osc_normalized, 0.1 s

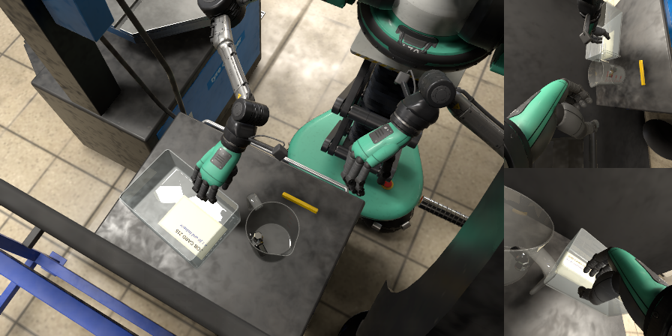R 570 -254 852, 18 -5 -98, 96 -20 19, 29, tips 15 25 125, 21 69 125, 4 69 126, -13 70 121, -28 71 109. L 450 41 1009, 39 32 -86, -60 80 2, 36, tips 15 -21 124, 21 -72 125, 4 -72 126, -12 -72 121, -28 -74 109. Camera 830 8 1826, -33 -21 -92, -48 88 -3

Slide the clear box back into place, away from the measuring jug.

[-0.003, 0.003, -0.013, 0.000, 0.000, 0.000, 0.73, 0.006, 0.076, -0.019, 0.000, -0.040, -0.006, 0.006, -0.023, 0.000, 0.000, 0.000, 0.000, 0.000, 0.000, 0.000, 0.000, 0.000, 0.000, 0.000, 0.000, 0.000, 0.26, 0.000, 0.000, 0.000, 0.000, 0.000, 0.000, 0.000, 0.000, 0.000, 0.000, 0.000, 0.000, 0.000, 0.000, 0.000]
